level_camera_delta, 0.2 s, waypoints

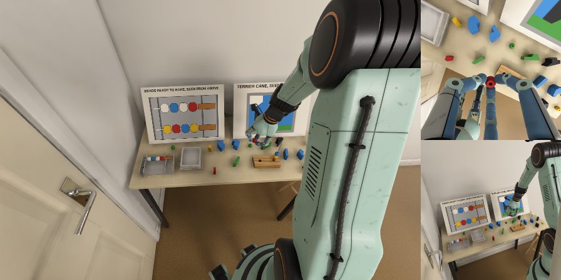R 194 574 503, -15 97 17, 99 16 0, 16, tips 0 -17 146, 13 9 147, -13 8 146. Base. Camera 1519, 0 75 66, 100 0 0

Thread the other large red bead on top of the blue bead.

R548487491503512498485t499508497i488493493m510496495 B500500500
